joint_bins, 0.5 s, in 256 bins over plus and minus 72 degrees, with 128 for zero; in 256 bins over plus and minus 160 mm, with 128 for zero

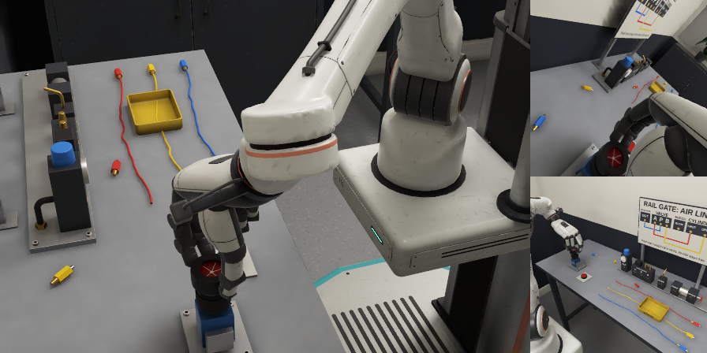R joints -47 25 79 -71 119 85, 522 312 130, 0 0 -100, 25 -97 0, 52, tips 21 29 177, 34 102 178, 9 103 178, -14 57 93, -30 55 84. Torso joints 361. Camera 677 1017 786, -25 -77 -59, -95 30 0

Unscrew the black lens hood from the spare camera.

127 121 137 131 112 124 58 131 152 122 126 115 125 128 117 124 128 128 125 129 128 125 128
